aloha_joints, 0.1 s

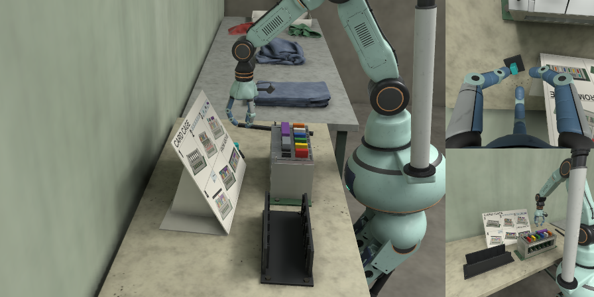R joints 5 16 110 1 48 -69, 433 -38 998, -2 1 -100, 46 89 0, 38, tips 0 -27 147, 23 13 146, -23 13 146. Torso joints 284. Base. Camera 378 1618 1668, 7 -90 -42, -100 -8 1
[0.089, 0.284, 1.914, 0.024, 0.834, -1.200, 0.27, 0.000, -0.027, 0.147, 0.023, 0.013, 0.146, -0.023, 0.013, 0.146, 0.284, 0.000, 0.000, 0.000]

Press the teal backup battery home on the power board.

[0.103, 0.373, 1.855, 0.020, 0.789, -1.434, 0.27, 0.000, -0.027, 0.146, 0.023, 0.014, 0.146, -0.023, 0.014, 0.146, 0.284, 0.000, 0.000, 0.000]
